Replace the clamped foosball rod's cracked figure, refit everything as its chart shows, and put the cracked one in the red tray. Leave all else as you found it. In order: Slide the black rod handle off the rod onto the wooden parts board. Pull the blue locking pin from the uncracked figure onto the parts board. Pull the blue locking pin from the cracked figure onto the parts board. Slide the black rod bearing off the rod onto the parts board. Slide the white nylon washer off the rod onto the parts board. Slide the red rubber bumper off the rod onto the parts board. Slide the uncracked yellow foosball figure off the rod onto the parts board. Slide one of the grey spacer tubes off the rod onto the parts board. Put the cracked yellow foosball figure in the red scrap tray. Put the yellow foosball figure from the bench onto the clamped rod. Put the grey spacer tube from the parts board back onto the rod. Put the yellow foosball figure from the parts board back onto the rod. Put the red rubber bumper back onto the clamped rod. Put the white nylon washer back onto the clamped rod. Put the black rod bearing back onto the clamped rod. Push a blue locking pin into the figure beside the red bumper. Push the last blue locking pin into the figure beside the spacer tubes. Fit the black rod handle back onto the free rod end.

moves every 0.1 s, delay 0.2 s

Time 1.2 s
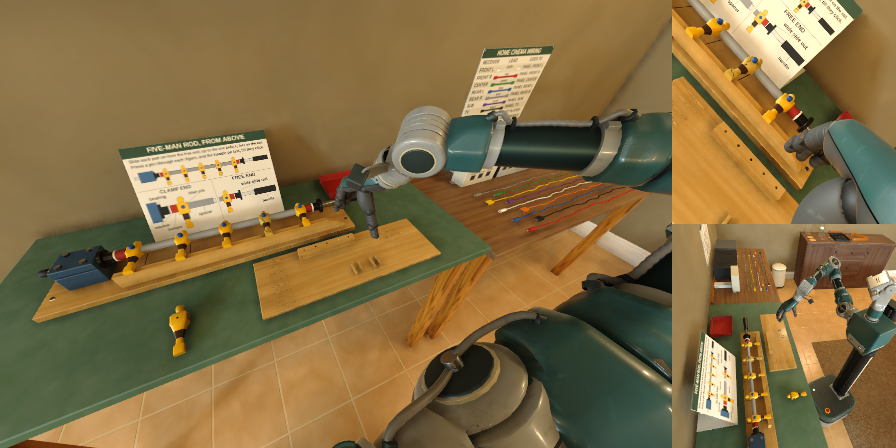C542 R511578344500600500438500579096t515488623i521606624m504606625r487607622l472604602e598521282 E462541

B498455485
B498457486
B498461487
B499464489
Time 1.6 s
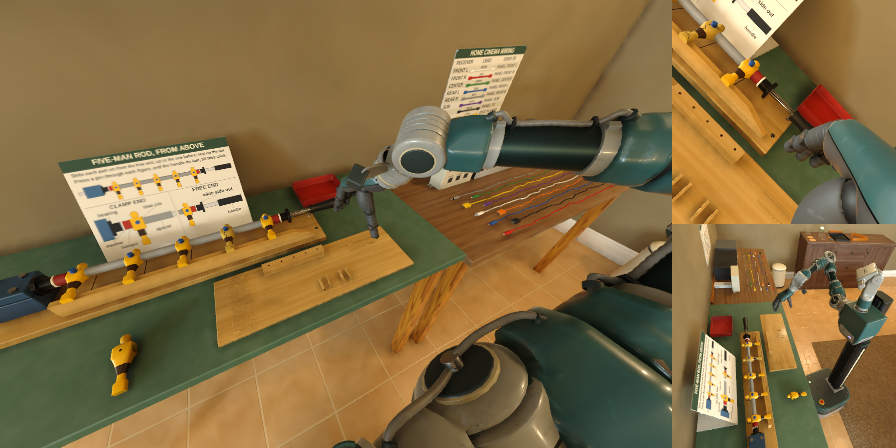C542 R511578343500600500438500579096t515488623i521606624m504606625r487607622l472604602e597521282 E462541

B499469491
B498474492
B498480494
B498485496
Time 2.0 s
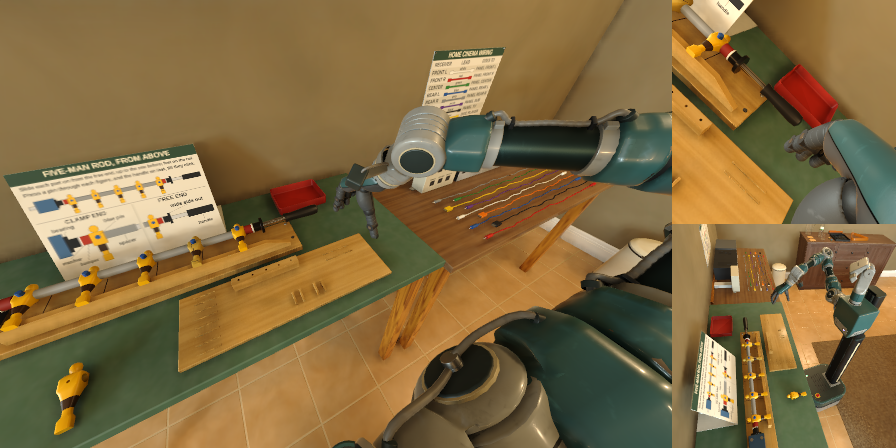C541 R511577344500600500438500579096t515488623i521606624m504606625r487607622l472604602e598521284 E462541

B498492498
hold
hold
hold
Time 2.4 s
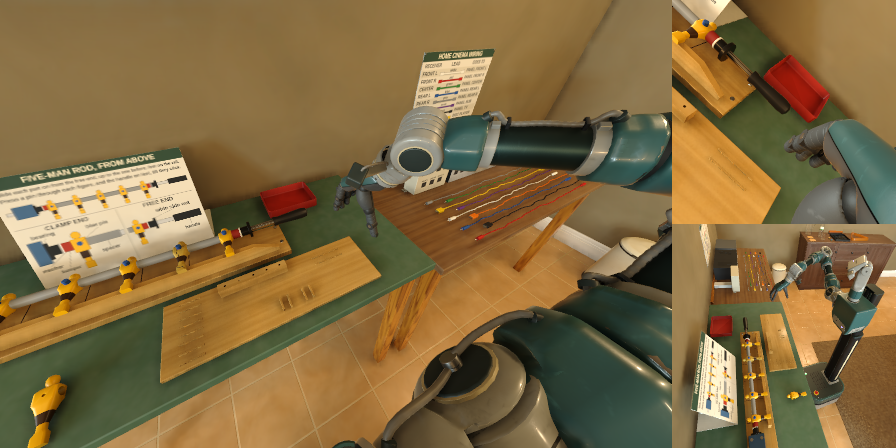C541 R511578346500600500438500579096t515488623i521606624m504606625r487607622l472604602e599522287 E462541

hold
hold
E505500
E526502
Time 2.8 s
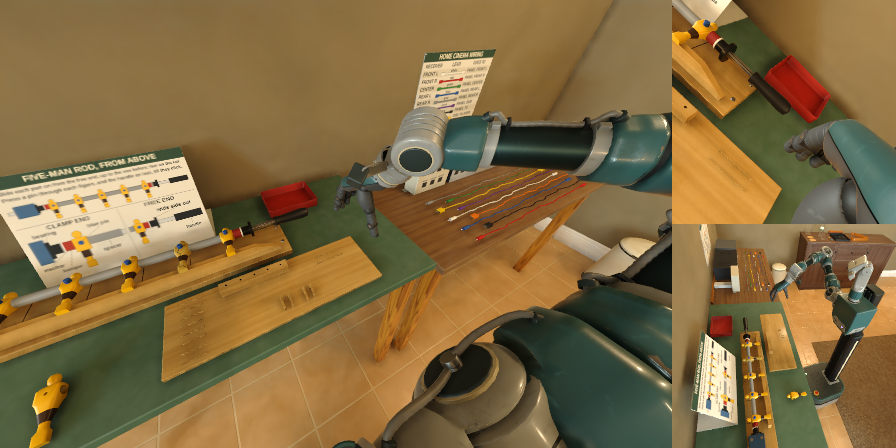C541 R512578346500600500438500579096t515488623i521606624m504606625r487607622l472604602e600522287 E462541

R499500498 E558505
E590508
E610510
R499500498 E612511
